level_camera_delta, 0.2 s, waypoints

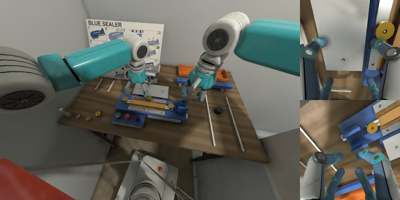R 169 312 244, 3 100 0, -9 0 100, 34, tips 0 -24 123, 24 0 123, 0 23 123, -23 0 123. L -57 383 341, -5 100 4, 57 6 -82, 103, tips 0 57 124, 59 0 123, 0 -60 123, -59 0 123. Base. Head 20 55. Camera 455, 0 82 57, 100 0 0

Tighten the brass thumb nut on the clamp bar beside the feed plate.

R500500500500500500499t500501500i500500500m500499500r500500500 L510499502500500500502t500502499i500500500m500499500r499500500 B500500500
